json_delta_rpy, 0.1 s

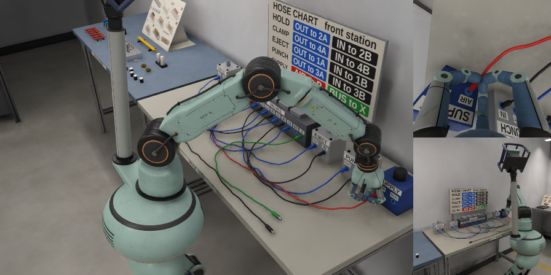R 507 -372 43, 19 0 -98, -5 100 -1, 1, tips 0 -11 133, 7 5 132, -4 4 133. Base. Camera -381 -1052 1004, 37 74 -56, 87 -48 -7

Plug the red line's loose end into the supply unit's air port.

{"arm": {"position": {"x": 2.1, "y": 0.3, "z": -0.7}}}
